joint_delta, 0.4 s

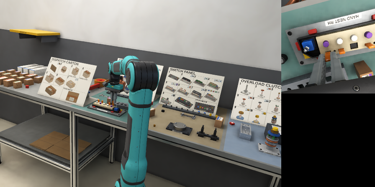R joints -46 -6 110 0 76 41, 428 377 70, 0 0 -100, -8 100 0, 11. Base. Camera -716 -399 601, 85 43 -32, 48 -87 9

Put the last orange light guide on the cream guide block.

R500503506500491500489 B500500500
